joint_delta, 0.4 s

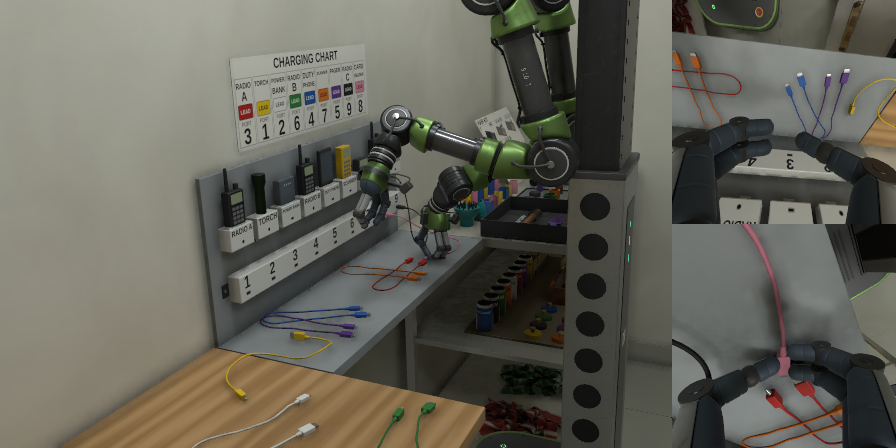R joints -39 -18 95 -39 -58 -93, 345 -69 1, 7 15 -99, -88 48 2, 7, tips 0 -12 128, 12 12 130, -12 11 130. L joints 7 -26 134 -38 -90 -98, 339 318 207, 23 0 -97, 0 100 0, 21, tips 0 20 130, 12 -18 131, -12 -19 130. Torso joints 816. Base. Camera -357 1669 646, 48 -83 -27, -87 -48 -6

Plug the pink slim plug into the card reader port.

R501500497500503501493t500507497i500493497m500494497 L500500500500499500499t500500500i500500500m500500500
